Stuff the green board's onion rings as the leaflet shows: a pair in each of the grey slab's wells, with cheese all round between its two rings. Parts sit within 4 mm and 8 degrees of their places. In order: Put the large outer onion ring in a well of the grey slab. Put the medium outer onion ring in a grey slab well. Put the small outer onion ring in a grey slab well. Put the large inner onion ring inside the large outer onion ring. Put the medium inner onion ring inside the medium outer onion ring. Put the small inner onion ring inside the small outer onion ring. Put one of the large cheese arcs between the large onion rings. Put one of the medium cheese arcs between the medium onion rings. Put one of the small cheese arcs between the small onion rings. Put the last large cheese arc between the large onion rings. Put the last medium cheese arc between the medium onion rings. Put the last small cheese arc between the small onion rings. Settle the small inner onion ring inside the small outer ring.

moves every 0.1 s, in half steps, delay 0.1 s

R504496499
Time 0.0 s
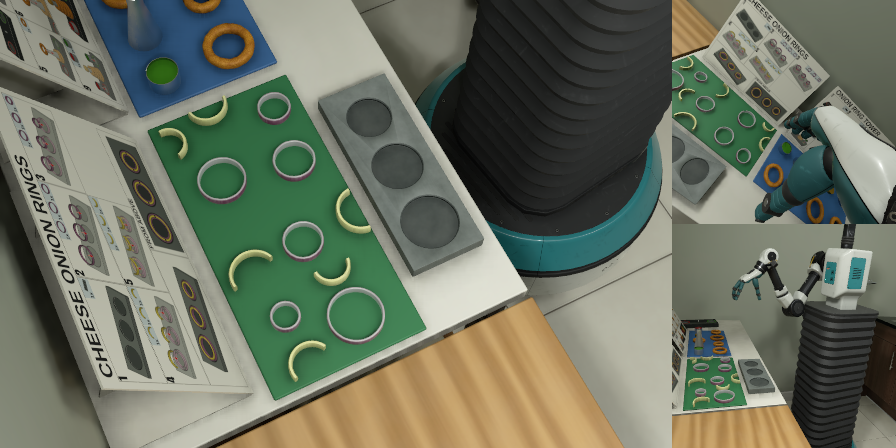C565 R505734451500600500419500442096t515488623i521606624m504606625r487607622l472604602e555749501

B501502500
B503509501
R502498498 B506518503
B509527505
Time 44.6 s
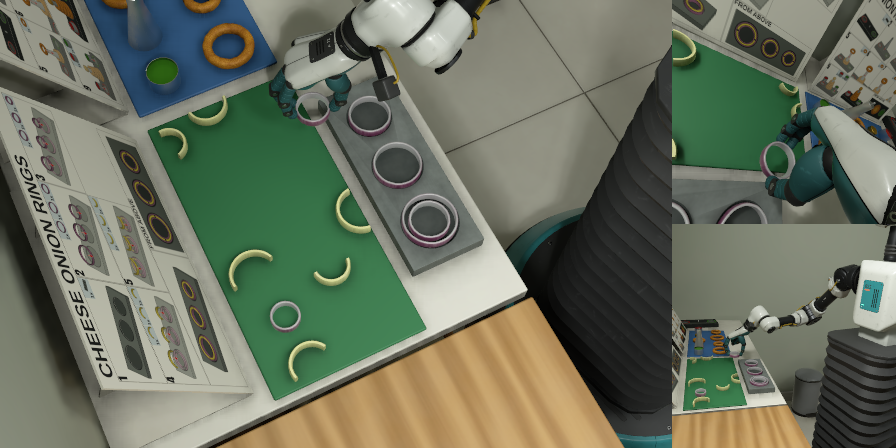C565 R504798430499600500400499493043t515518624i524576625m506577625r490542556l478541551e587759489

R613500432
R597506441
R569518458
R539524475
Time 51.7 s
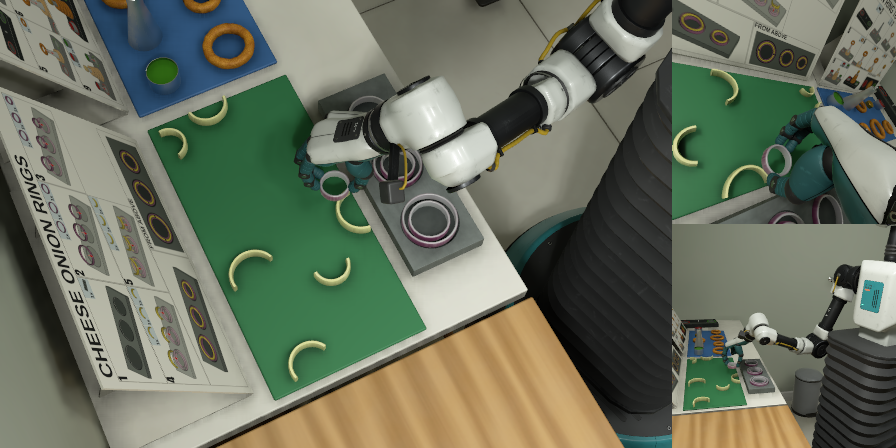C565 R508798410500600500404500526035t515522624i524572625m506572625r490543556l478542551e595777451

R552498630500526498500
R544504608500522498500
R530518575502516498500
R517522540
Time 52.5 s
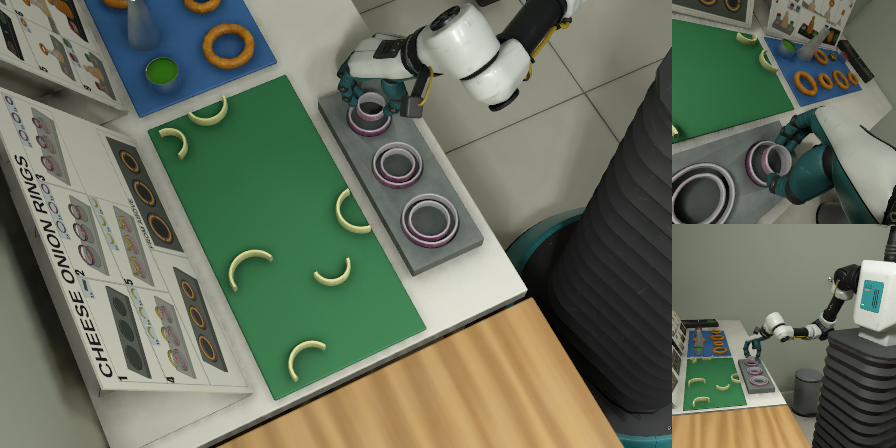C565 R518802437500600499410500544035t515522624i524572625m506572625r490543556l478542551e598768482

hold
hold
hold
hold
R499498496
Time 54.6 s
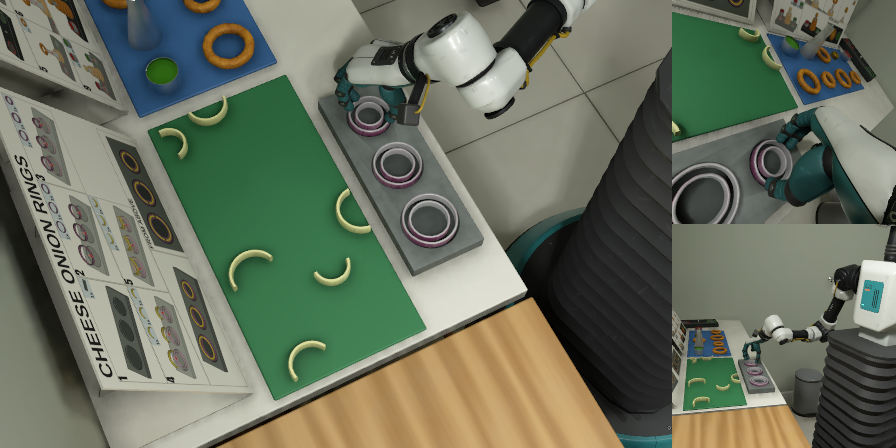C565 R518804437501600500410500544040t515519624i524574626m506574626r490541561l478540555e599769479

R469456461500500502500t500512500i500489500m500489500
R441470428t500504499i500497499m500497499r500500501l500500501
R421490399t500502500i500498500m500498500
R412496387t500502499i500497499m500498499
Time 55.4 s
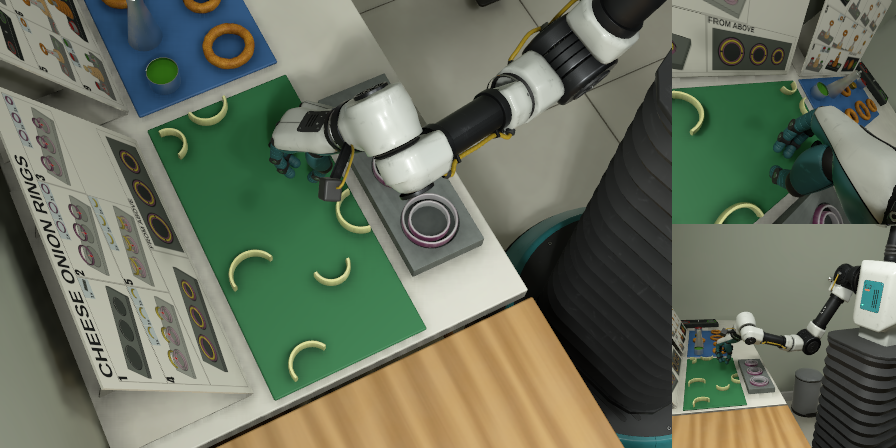C565 R490799403501600500410500544014t515532624i524561625m506562625r490540566l478539559e580771431

R418498397
R431502413
R439504425m500500499
R456518445
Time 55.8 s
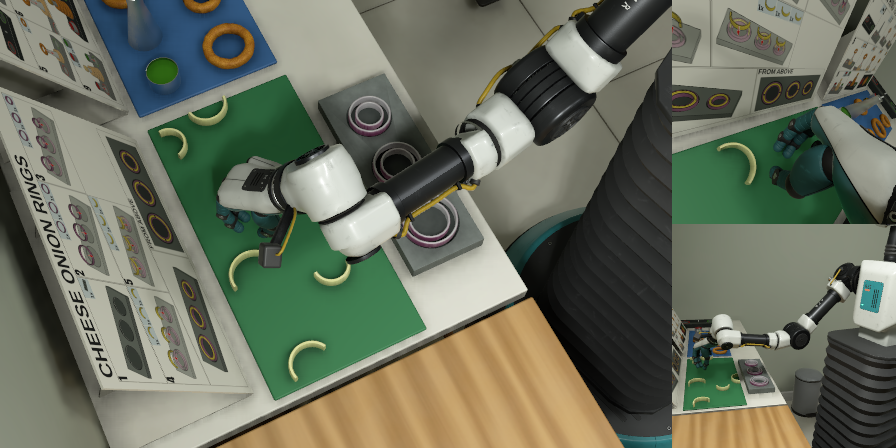C565 R475799384501600500411500545017t515531624i524563625m506563626r490540566l478539559e568757411

R472538466
R490544488
R498524498
hold
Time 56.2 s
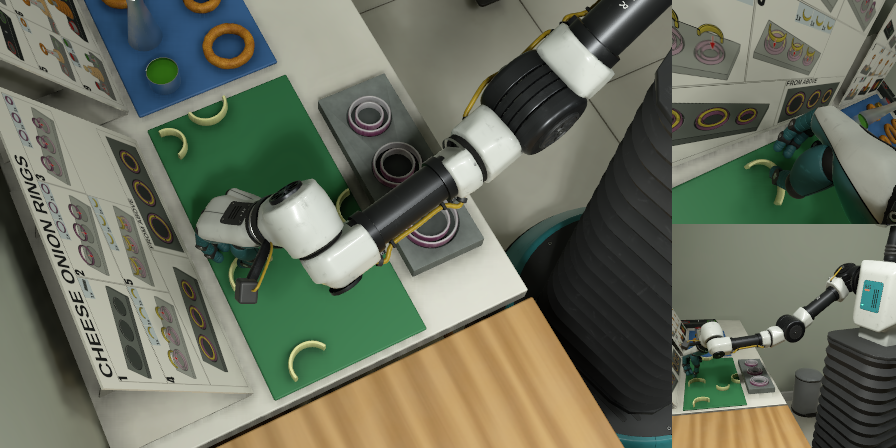C565 R471806379500600500411500545017t515531624i524563625m506563625r490540566l478539559e565751406

hold
hold
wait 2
R504496503
R503494505
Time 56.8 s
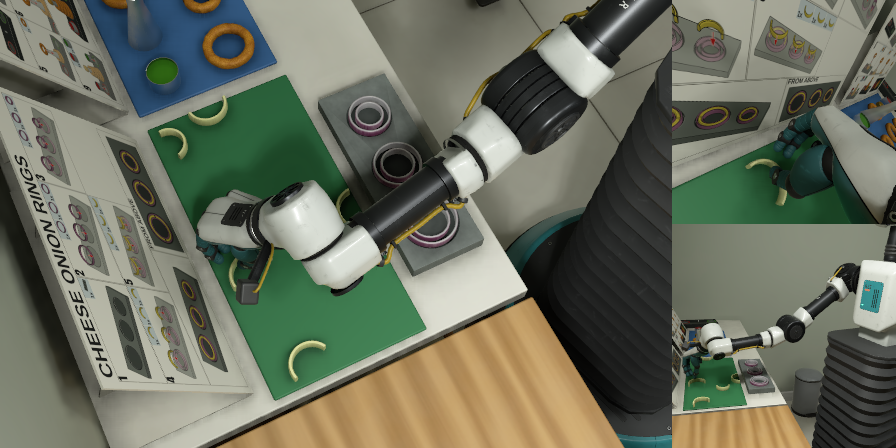C565 R471806379500600500411500545017t515531624i524563625m506563625r490540566l478539559e565751406

hold
hold
hold
R504514501
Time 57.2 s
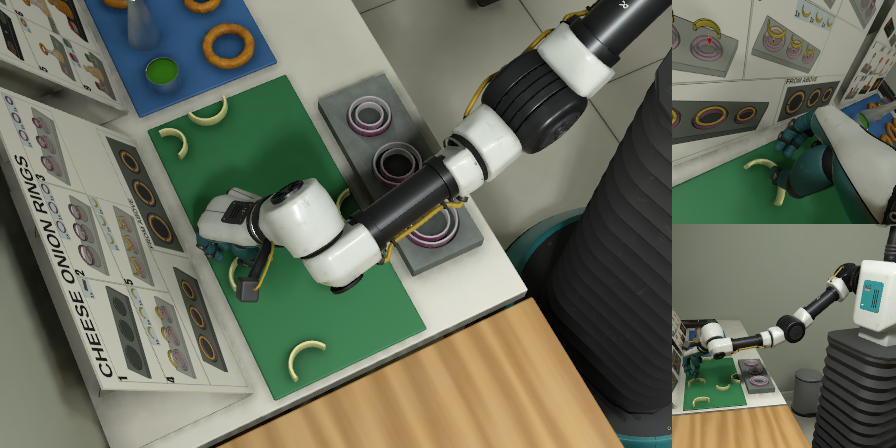C565 R471806380500600500411500545017t515531624i524563625m506563625r490540566l478539559e565751407

R504530501t500504500i500497500m500496500
R504528501
Ri500496500m500496500
Rt500503500i500496500m500496500
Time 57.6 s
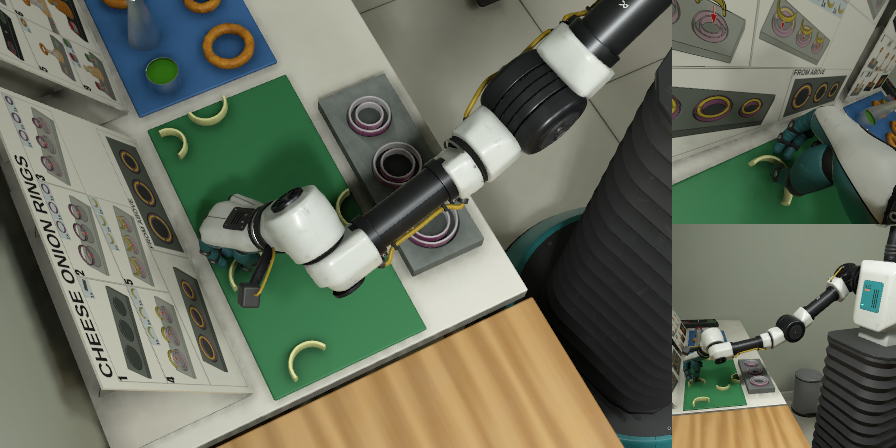C565 R471811380500600500411500545010t515534624i524560625m506559625r490540566l478539559e564751406

Rt500503500i500496500m500496500
Rt500503500i500496500m500496500
Rt500503500i500496500m500496500
Rt500503500i500496500m500496500
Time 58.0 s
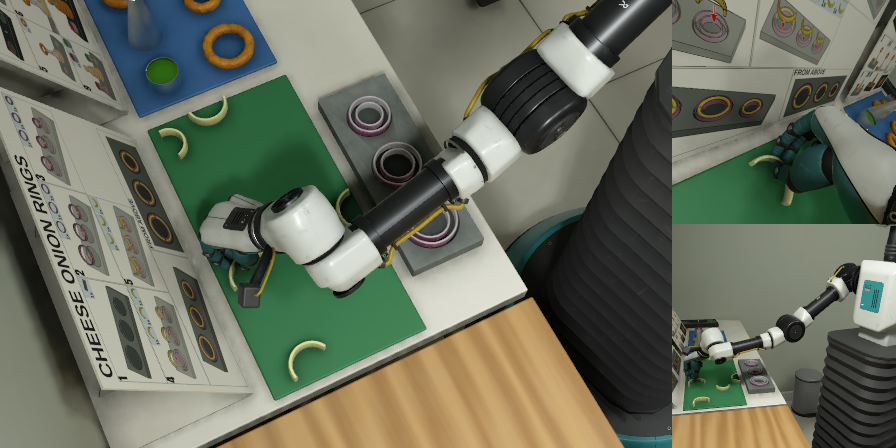C565 R471811380500600500411500545003t515537624i524555625m506554625r490540566l478539559e565751406

Rt500499500i500495500m500498500
Rt500503499i499499499m500499499
Rt501509497i499498498m500498498r500500497l501500498
Rt501513495i499498498m500496497
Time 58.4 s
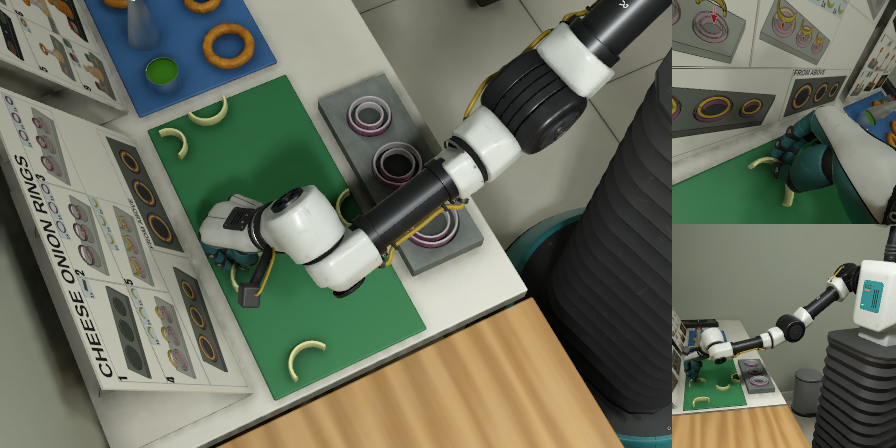C565 R471811380500600500411500545001t515537624i524553625m506553625r490540565l479539559e564751406

R502484500t501511497r500500497l501501497
R504460501i499495498r500500497
R514444501500494500500t501509497m499495498l501500498
R532444504500482500500r500500497l500500498
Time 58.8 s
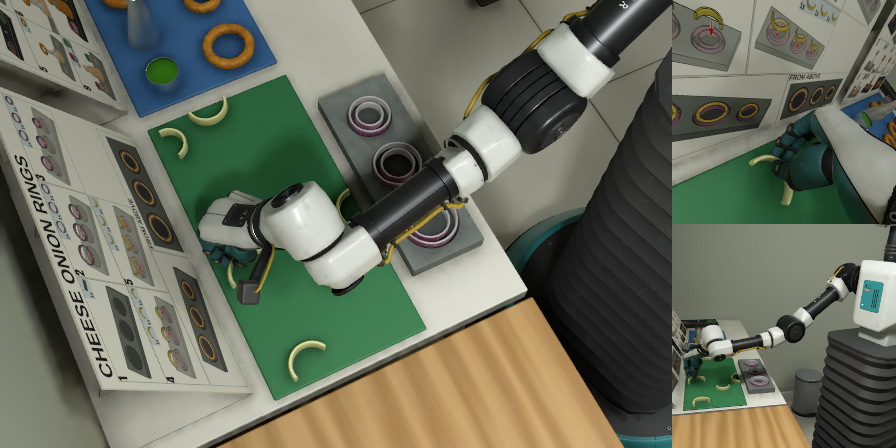C565 R472804380500600500409500542000t515539624i524554625m506553625r490540561l479540555e566753407

R548450507500474500500l500500498
R567464511500464500500r500501497l500500498
R583482512500454500500
R595496514500446498500r500501497l500501498
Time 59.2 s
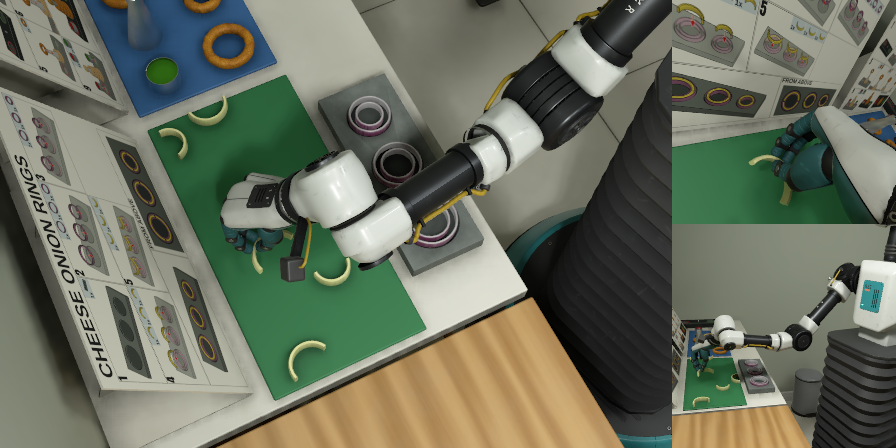C565 R484798382499600500402500521000t515539624i524554625m506553625r490541558l479540553e577765417

R607498514500438498500
R621498517500432500500
R631498519500426500500r500501499l500501499
R631496519500424500500
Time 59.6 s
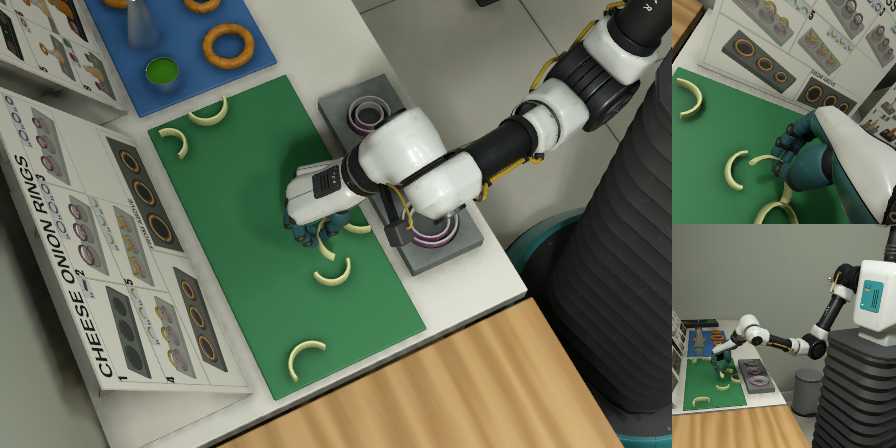C565 R506798386499600500403499476000t515539624i524554625m506553625r490542556l478541551e594776432

R629496519500426498500
R621500517500430498500
R590514511498448498500
R554524504498468498500
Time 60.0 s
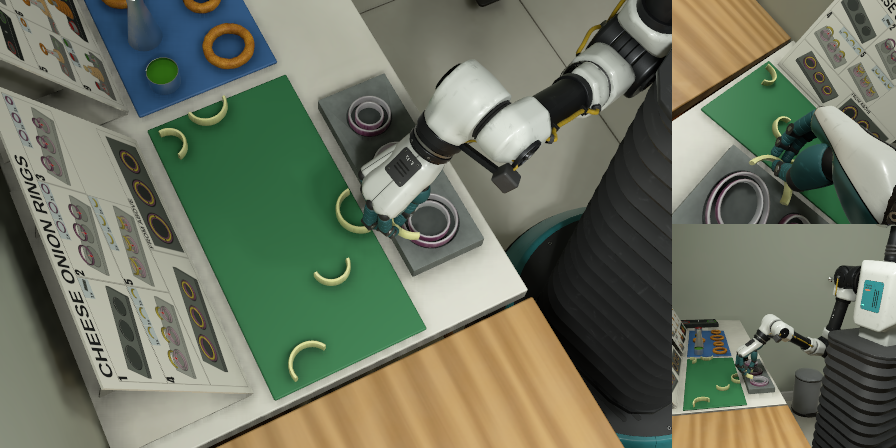C565 R529799390499600500423499436000t515539624i524554625m506553625r490542556l478542551e608780447

R524522501500484498500
hold
hold
hold
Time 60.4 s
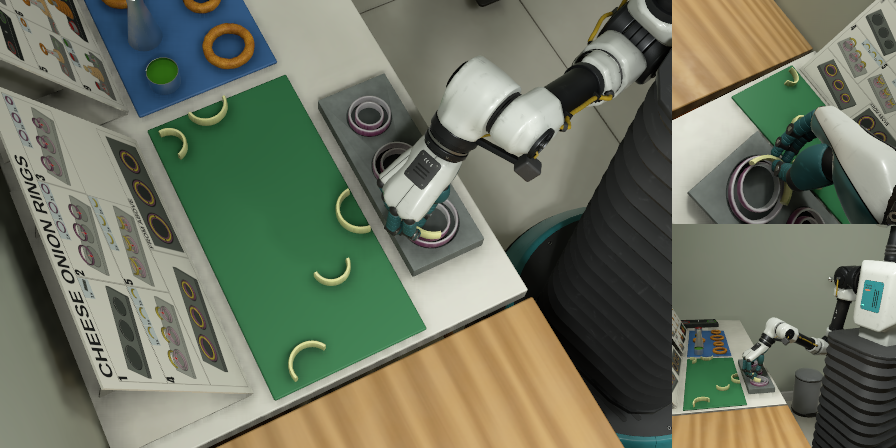C565 R532802390500600500428500431000t515539624i524554625m506553625r490542556l478542551e610780450

hold
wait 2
R501498496
hold
hold
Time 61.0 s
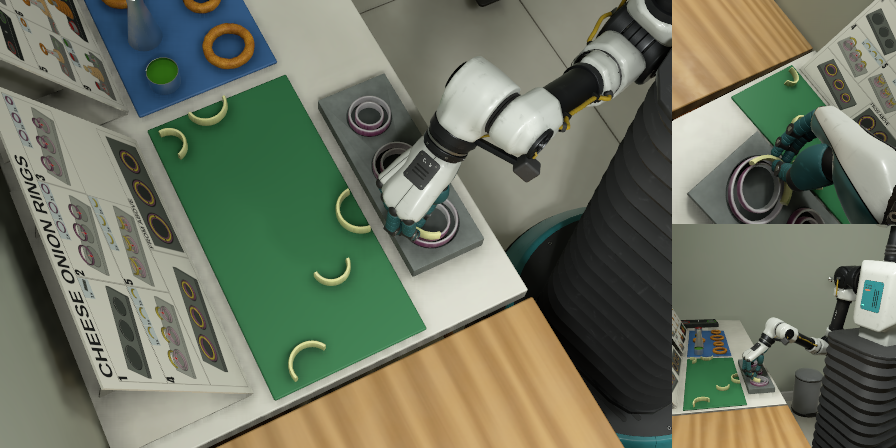C565 R532802390500600500428500431000t515539624i524554625m506553625r490542556l478542551e610780449

hold
R502506500
R504514503500498500500t500507498i499497499m500497499r500501500
R504514503t500502500i500499500m500499500
R502506500t500499500i500501500m500501500r500499500
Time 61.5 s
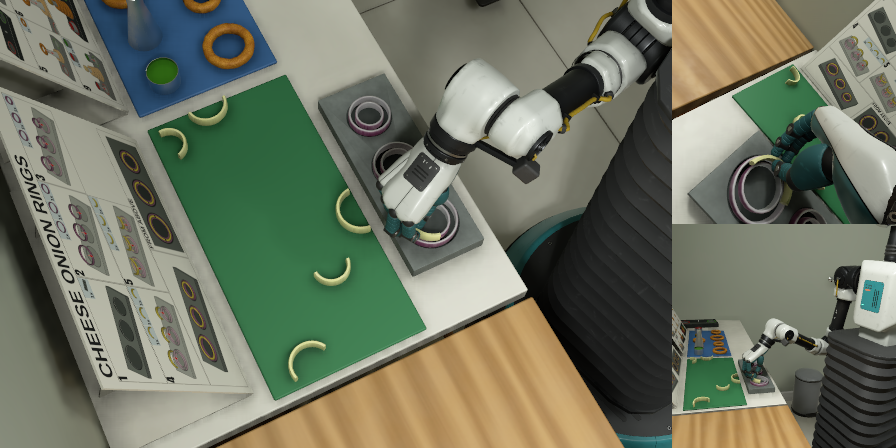C565 R532804390500600500428500430000t515539624i524554625m506553625r490543556l478542551e611780451

R502502498t500497500i500503500m500503500r500499500
Rt500496500i500505500m500505500
Rm500504500
Ri500503500m500504500r500498502l500499501
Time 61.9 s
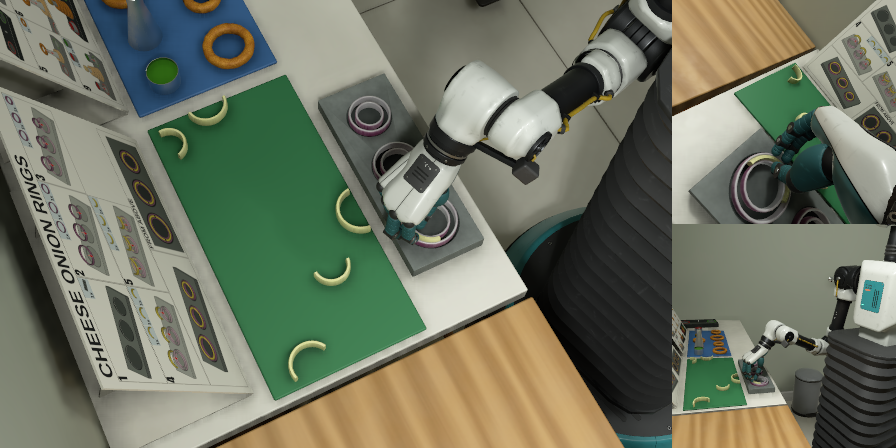C565 R532805390500600500429500430009t515534624i524559625m506558625r490542556l478542551e611780451

Rt500498500i500502500m500503500r500499506l501498505
Rl500499504
Ri500501500r500500504l501498504
R499486496t500498500i500502500m500502500r500500502l501498503
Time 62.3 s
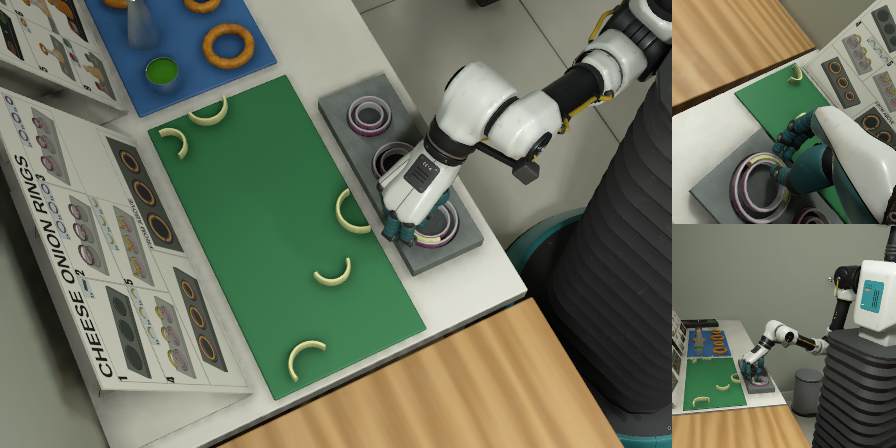C565 R532805390500600500429500430013t515533624i524560625m506561625r490541562l478540555e611780451

R496464491500502500500r500500502l501499503
R475456471500510500500r500500502
R446468441500520500500r500500502
R422484416500530500500r500500502l500500501
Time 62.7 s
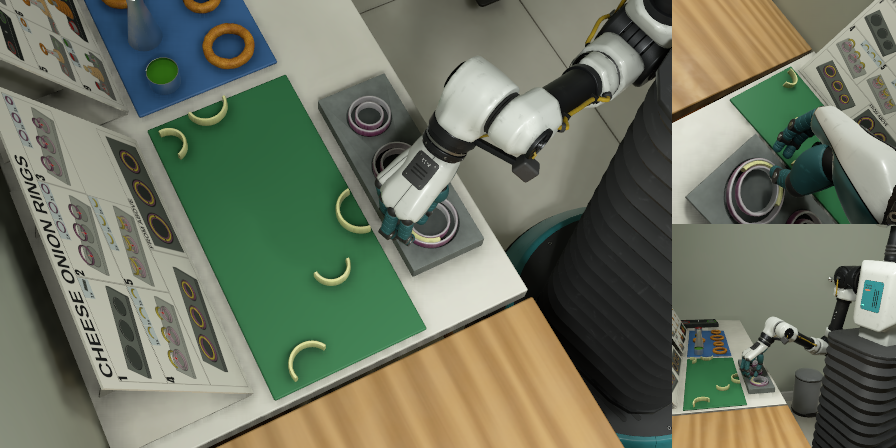C565 R529799387500600500426500433016t515531624i524562625m506562625r490540564l479539558e606780441

R414494406500536500500l500500501
R412496406500546500500
R414498408502558502500
R419496413502566502500
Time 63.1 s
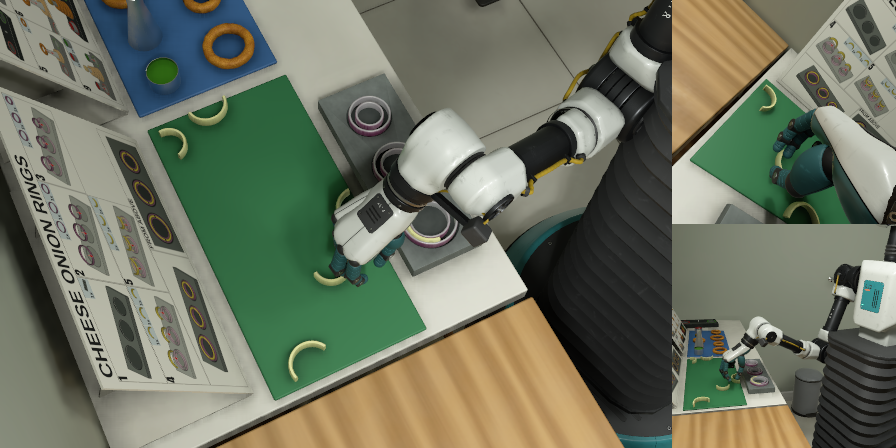C565 R512799369501600500410501456016t515531624i524562625m506563625r490540566l479539559e596773416

R429496423502568502500
R439496433500566502500
R451500446499558504500
R458504453499550504500
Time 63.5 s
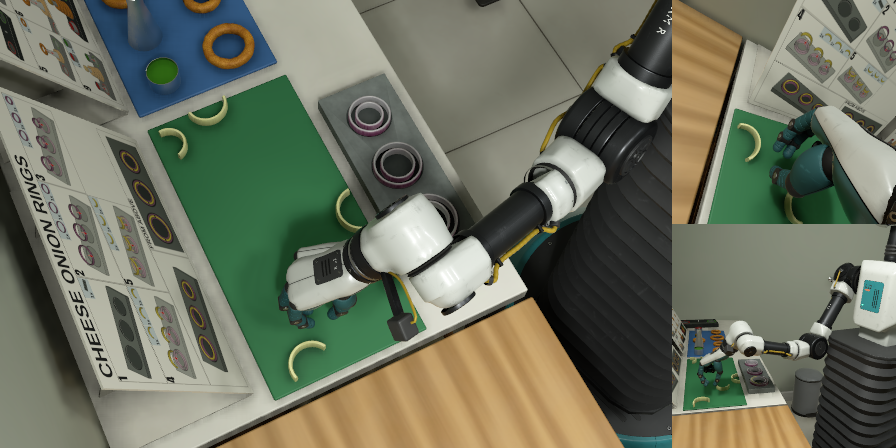C565 R497799352501600500400501504016t515531624i524562625m506563625r490540566l479539559e585761399

R465508461500542502500
R475522473500530502500
R489538486500516502500
R497534495
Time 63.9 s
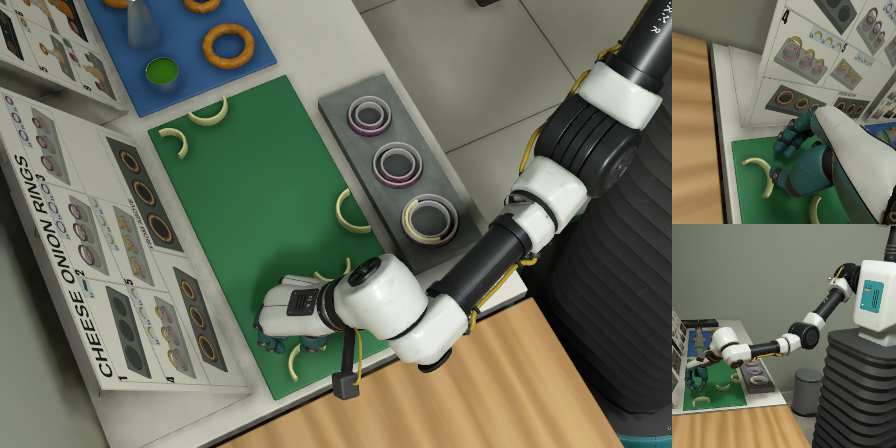C565 R492803346500600500403500525016t515531624i524562625m506563625r490540566l479539559e578750391

R500512500500502500500
hold
hold
hold
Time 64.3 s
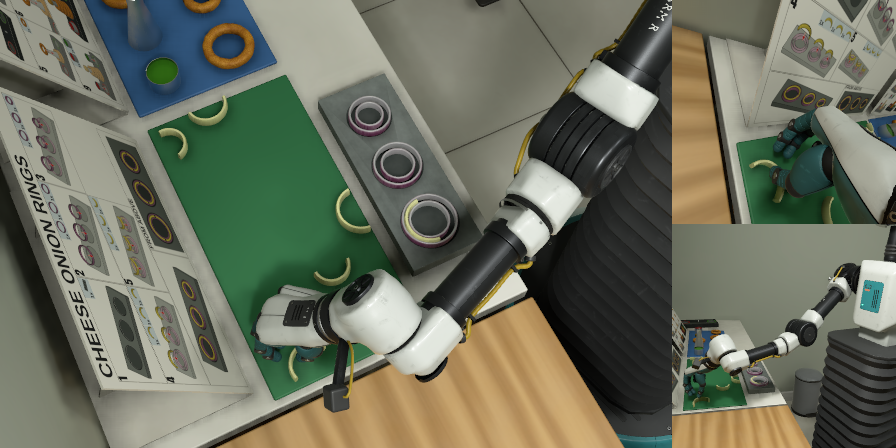C565 R491806346500600500404500527016t515531624i524562625m506563625r490540566l479539559e577749391

hold
hold
R504496501
hold
hold
R504496501
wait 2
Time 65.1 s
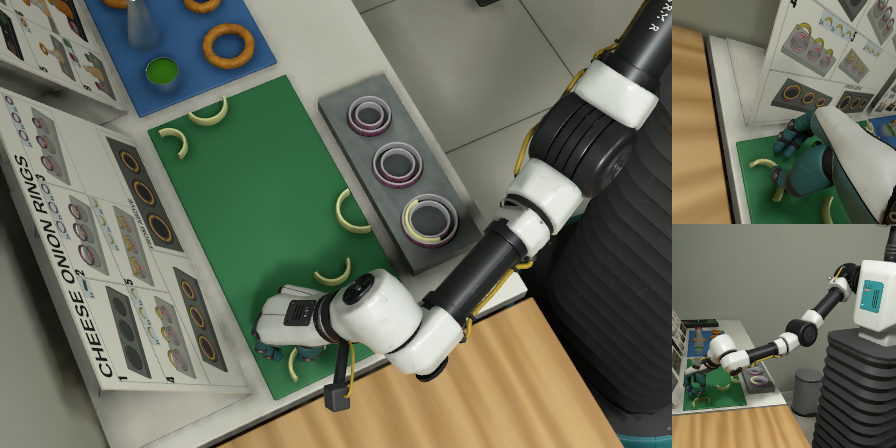C565 R491806346500600500404500527016t515531624i524562625m506563625r490540566l479539559e577750391

R502512500
R504528501t500505500i500496500m500495500
R504526501
R502510500i500496500m500495500
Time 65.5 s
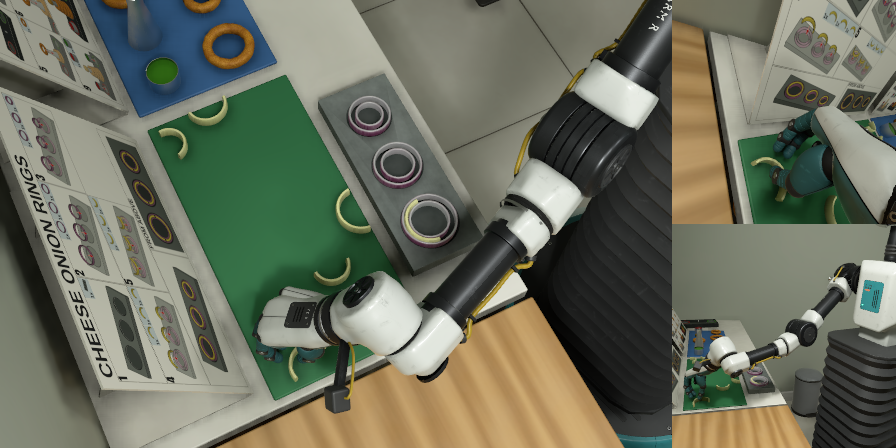C565 R492810347501600500404501527012t515533624i524560625m506560625r490540566l479539559e577749391

Rt500504500i500496500m500495500
Rt500504500i500496500m500495500
Rt500504500i500496500m500495500
Ri500495500m500496500
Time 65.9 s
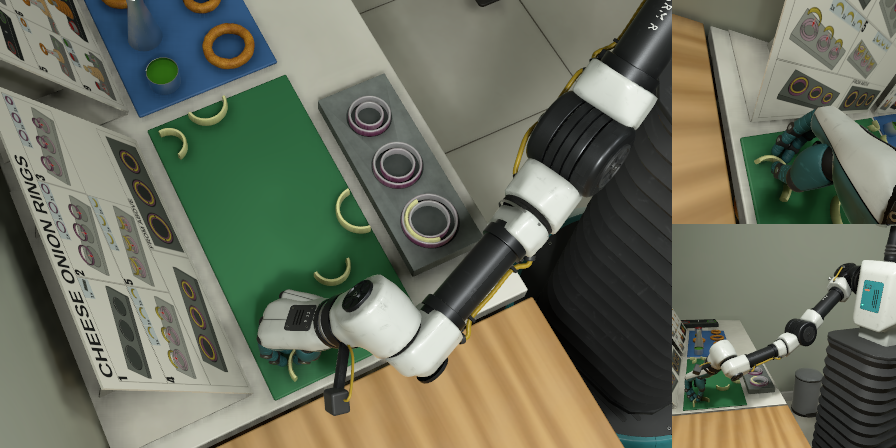C565 R491811347500600500404500527002t515538625i524556625m506554626r490540566l479539559e576749391

Ri499499500m500499499
Rt501507498i499498499m500498498r500500499l500501499
Rt501512496i498497498m500496497r500500497l501500497
Rt501512495i499496498m500495497l501500497
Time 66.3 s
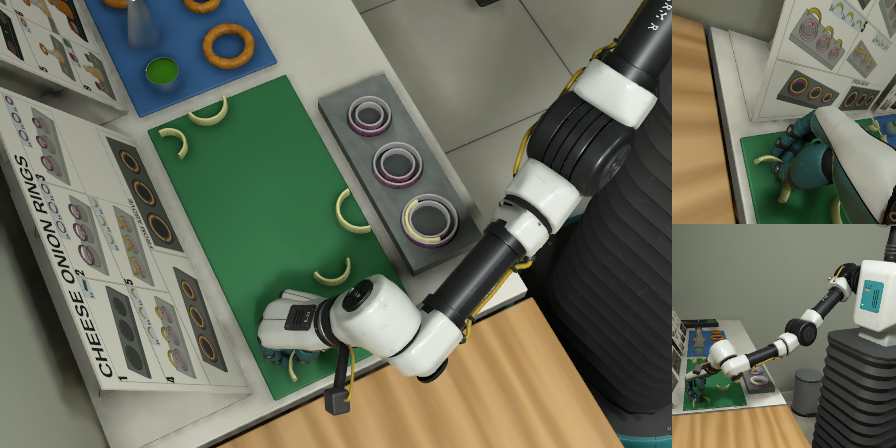C565 R491811347500600500404500527001t515538625i524555625m506554625r490540565l479539559e576749391

Rt501512496i499494498m500494497r500500497l501500497
R504484501r500500497l500500498
R504462501l500500498
R507446507500494502500r500500497l500500498
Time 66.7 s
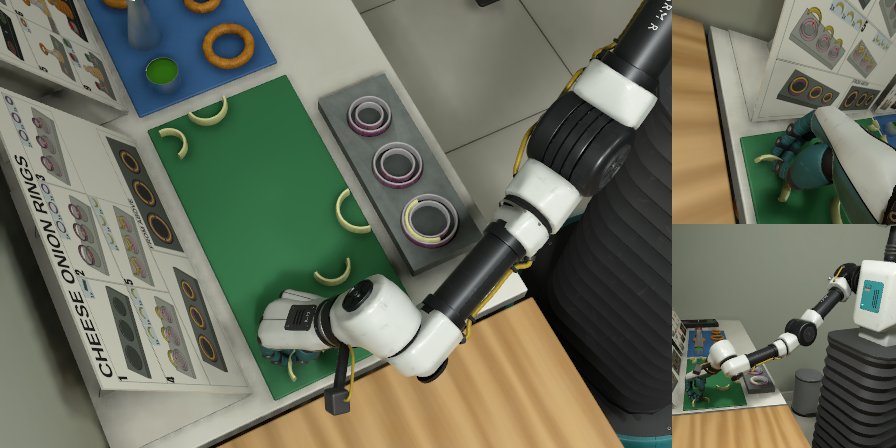C565 R492809347500600500404500527000t515539624i524554625m507553625r491540561l479539555e577750391

R514442523500486502500
R523448541500480500500r499501497l500501498
R531464559500472500500
R537482572502464500500
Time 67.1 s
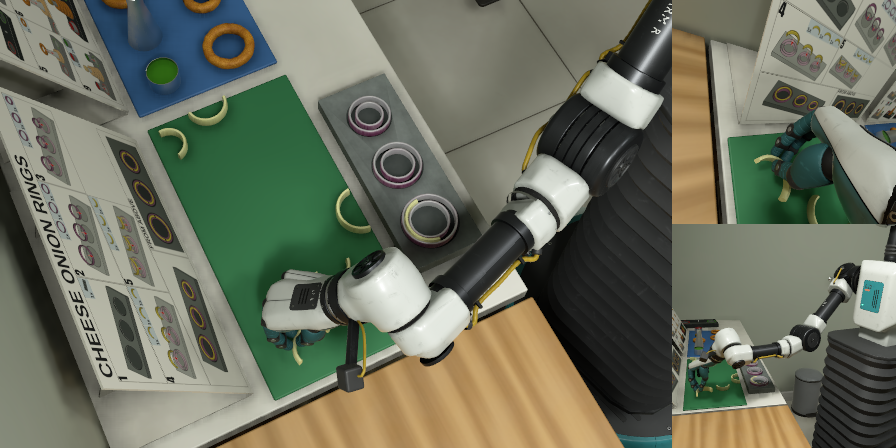C565 R494799352500600499401500517000t515539624i524554625m507553625r490541558l479540553e584760398

R543496584502456500500r500501498l500501499
R549496595500450500500
R555496608500444500500
R558496613500442500500
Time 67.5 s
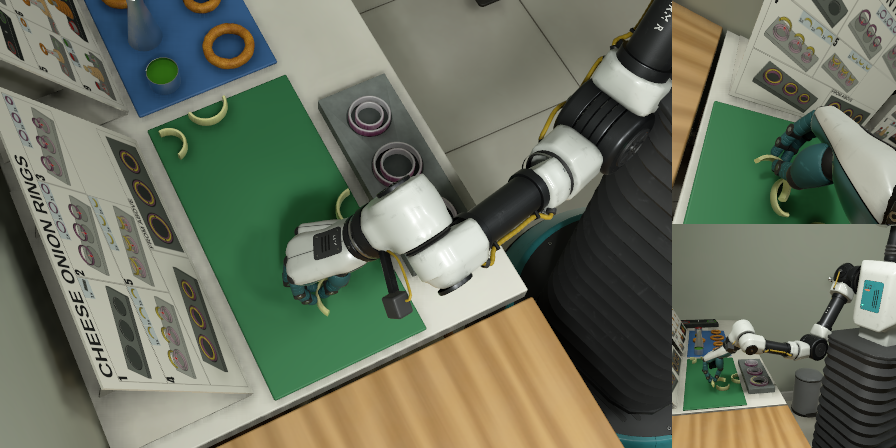C565 R504799372500600500402500481000t515539624i524554625m507553625r490542556l478541551e593773418

R557496615500442500500r500502499l500501499
R558496613500442498500
R555496606500444498500
R547496593500450498500
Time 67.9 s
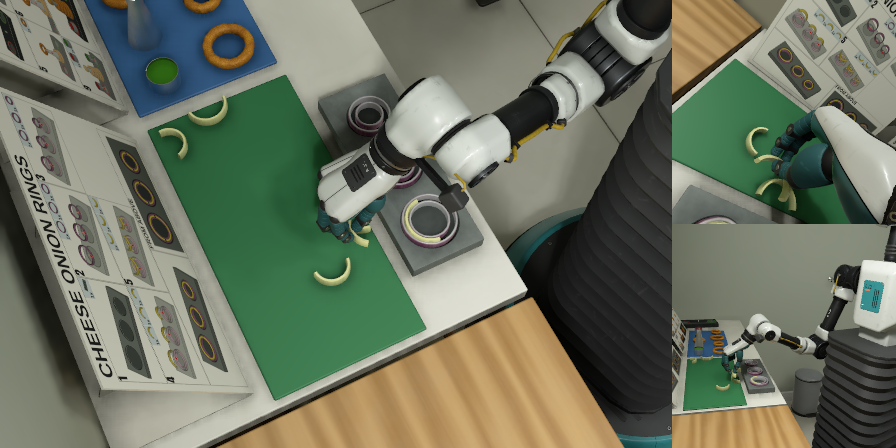C565 R513798392499600500414499448000t515539624i524554625m507553625r490543555l478542550e595776455

R542496579500456500500
R536498568500464498500
R529512550498472498500
R518524534498482498500
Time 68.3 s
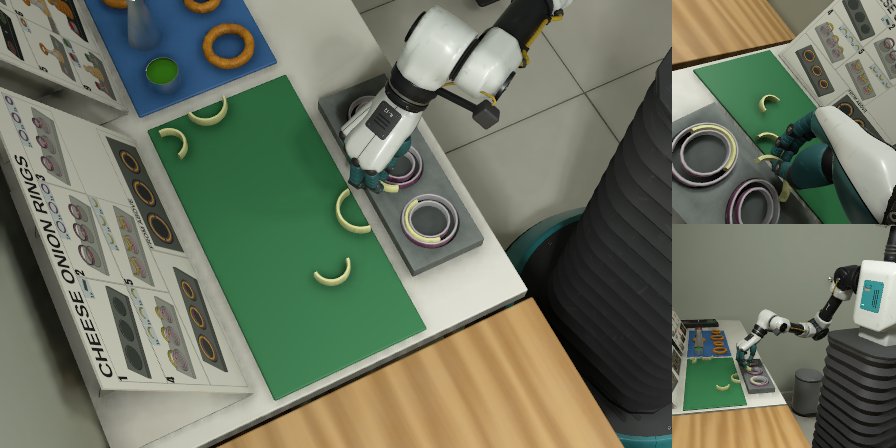C565 R521799408499600501433500426000t515539624i524554625m507553625r490543555l478542550e589760488

R509520516
R503508505500496500500
hold
R498498498500500500500
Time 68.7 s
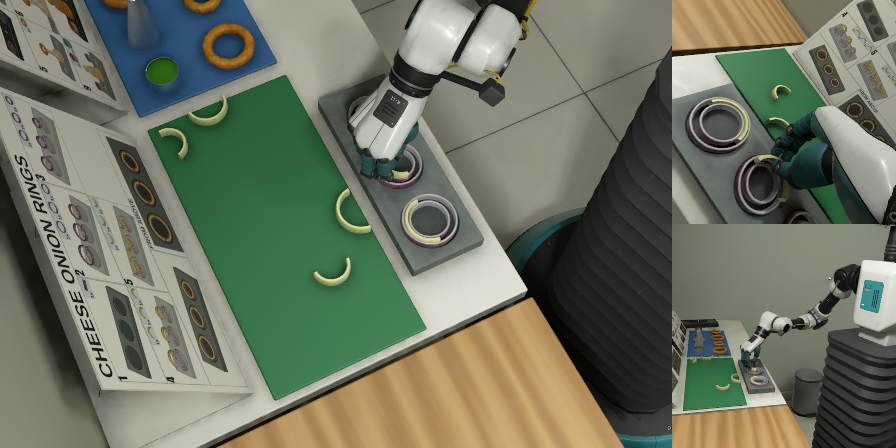C565 R523802412500600500438500421000t515539624i524554625m507553625r490543555l478542550e589757493

hold
R498502500
R498512500500502498500
R498516500500504498500t501506498i499497499m500497499
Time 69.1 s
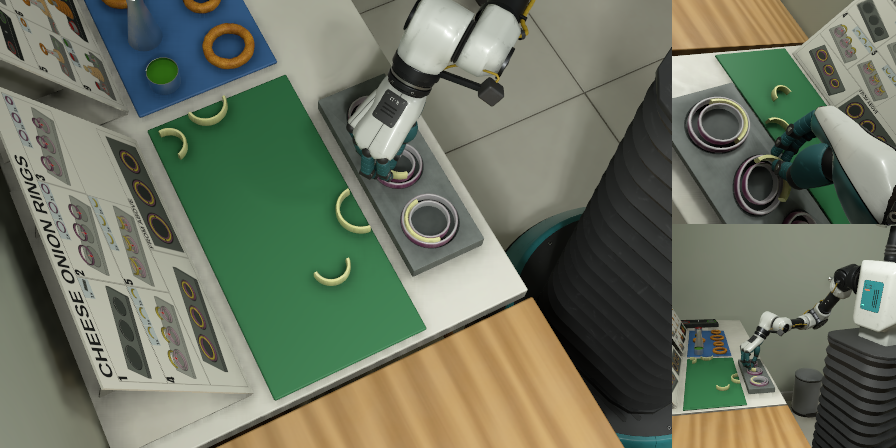C565 R523803412500600500438500422000t515539624i524554625m507553625r490543555l478542550e589757492

R498510498t500501500i500499500m500499500
R500502498t500498500i500502500m500502500
Rt500496500i500504500m500504500
Rt500494499i500508500m500508499r500499502l500499501
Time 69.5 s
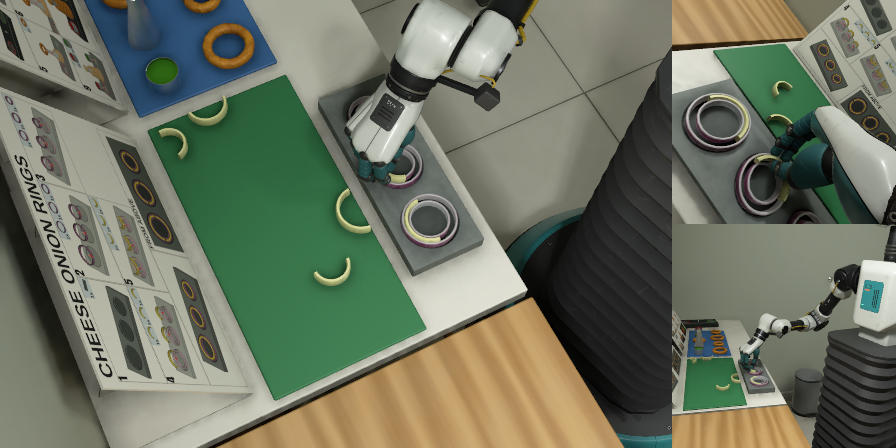C565 R523805412501600500436500423003t515537625i524556626m507555625r490543555l478542550e590759491

Rt500495500i500505500m500506500r500496504l501498505
Rr500499505l500499504
Rr500499503l501498504
Rr500501504l500499504
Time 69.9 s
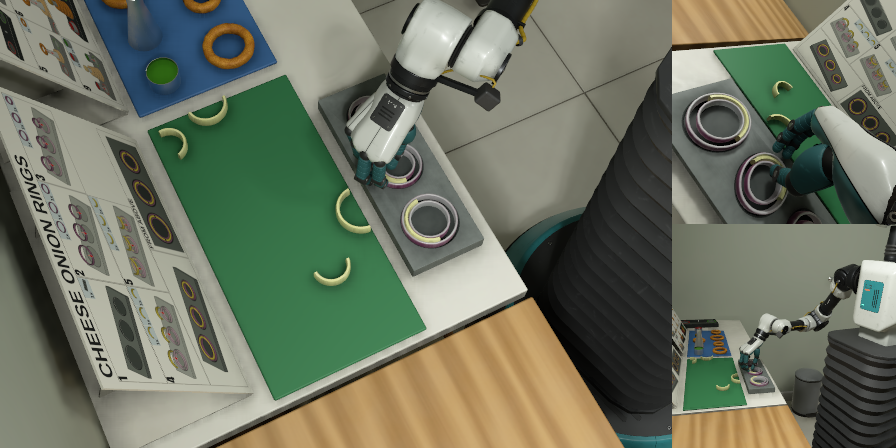C565 R523805412501600500436500423014t515532625i524561625m507561625r490541560l478540555e590759491

Rr500500504l501499504
hold
R501498496r500500502
R499500496l500500501
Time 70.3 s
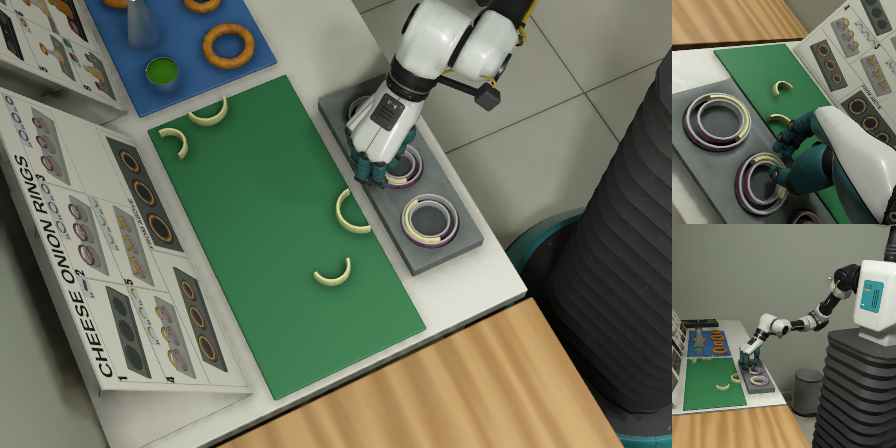C565 R523805412501600500436500423015t515532625i524561625m507561625r490541564l479539559e590759491

Rr500499501
Rr500499501
hold
Rr500500501
R501492496t500499500i499501500m499501500
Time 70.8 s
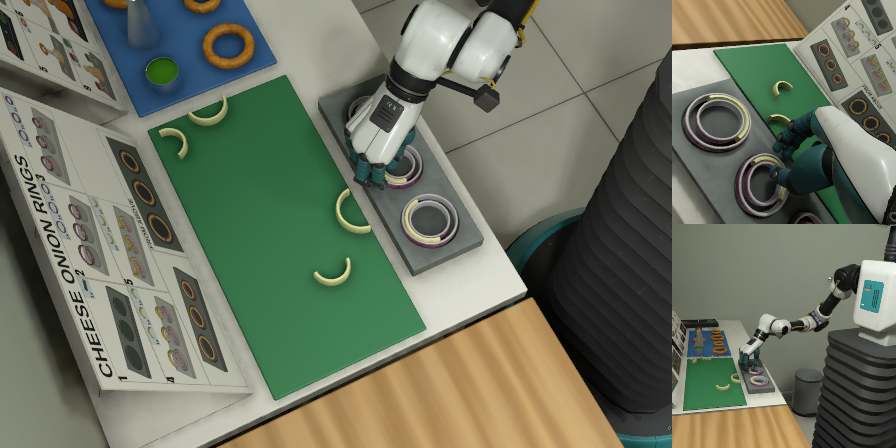C565 R522805412501600500436500423015t515532625i524561625m507561625r490540566l479539559e590759490

R495474493502498502500
R485456485502494502500m500501500
R452460464500486500500i500501500
R420474440500478500500
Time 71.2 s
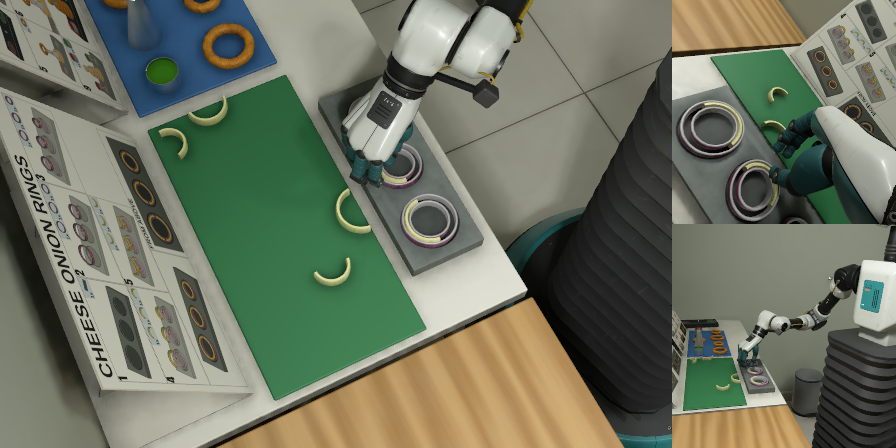C565 R518799409500600500440500420017t515531625i523562625m506562625r490540566l479539559e585759488

R399486422500472500500
R394490417500470500500
R394492417500470500500
R401492422500472502500
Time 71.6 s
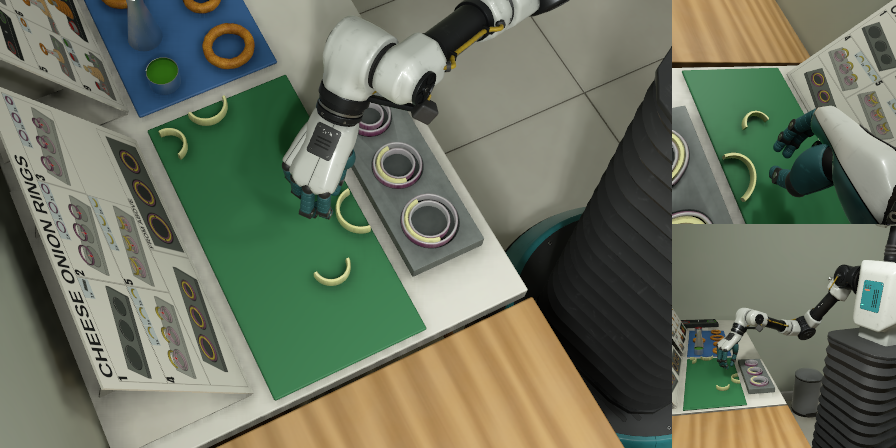C565 R498798393501600500457500410017t515531625i523563625m507563625r490540566l479539559e571765458

R421492436500476502500
R444492455500484502500
R470494476502492502500
hold
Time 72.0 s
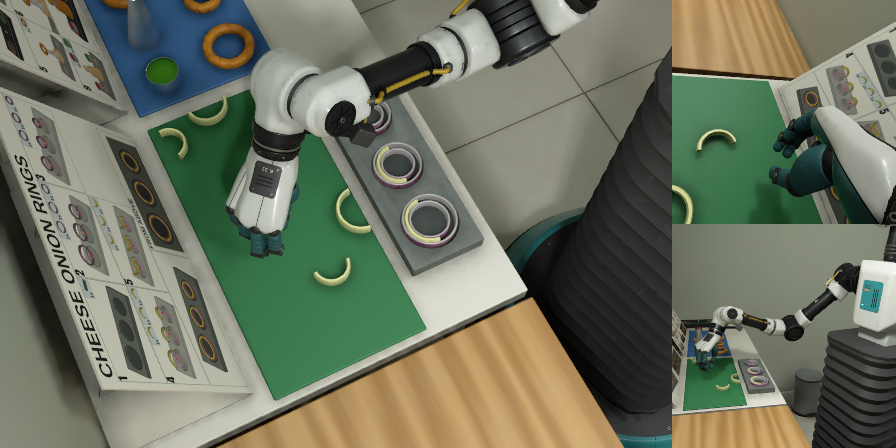C565 R485797383501600500468500405017t515531625i523563625m507563625r490540566l479539559e562759440

R502496500
hold
hold
hold
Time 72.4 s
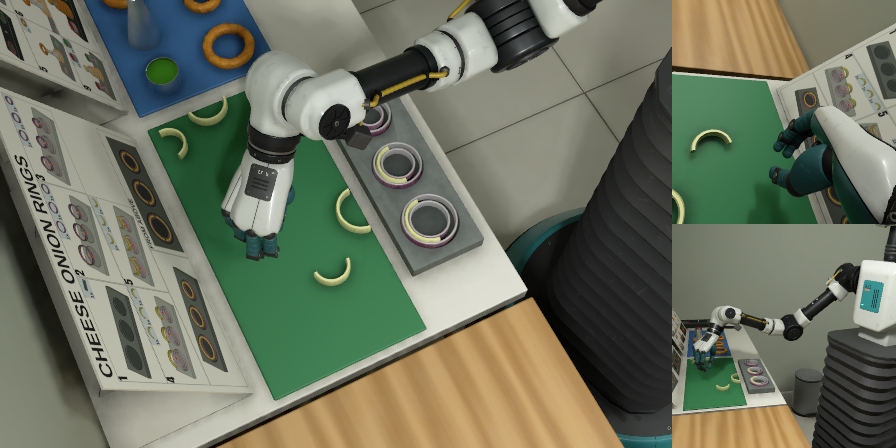C565 R485797383500600501468501405017t515531625i523563625m507563625r490540566l479539559e562759439

hold
R502496500
R504496503
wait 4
B498497504
